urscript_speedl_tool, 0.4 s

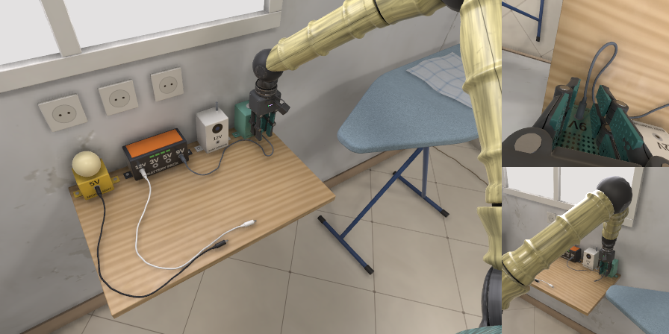R 74 696 808, 0 100 1, -84 0 -53, 28. Camera 752, 4 73 68, 100 -6 0

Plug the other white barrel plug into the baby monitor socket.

speedl(in_tool([0.115, 0.073, -0.110, -0.01, 0.00, 0.71]), a=5)
rq_move(192)
